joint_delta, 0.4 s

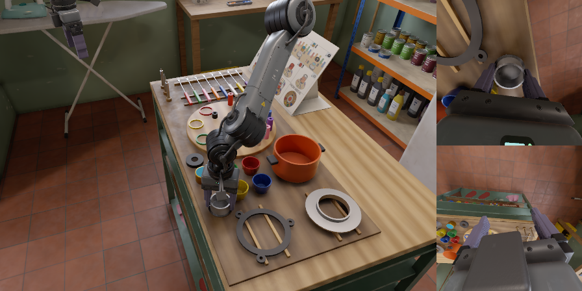R joints 25 -6 -14 79 1 -105 15, 554 -106 318, 0 0 -100, 0 -100 0, 94. L joints 17 27 -7 36 -40 -44 -106, 410 466 33, 0 0 -100, 70 -71 0, 58. Torso joints 771. Base. Camera 745 921 735, -44 -61 -65, -81 58 0

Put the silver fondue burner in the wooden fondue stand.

L453516538613431447567493 B500500500
